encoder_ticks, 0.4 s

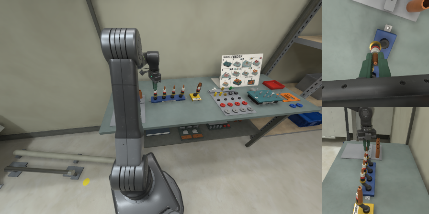R joints 30 40 67 0 74 -119, 522 -338 145, 0 0 -100, 100 -1 0, 10. Torso joints 431. Base. Camera -97 -41 620, 62 -35 -70, -49 -87 0
2385,2500,2806,2049,2887,693,10,431,0,0,2048

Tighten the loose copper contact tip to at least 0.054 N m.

2386,2498,2808,2051,2884,1285,0,431,0,0,2048
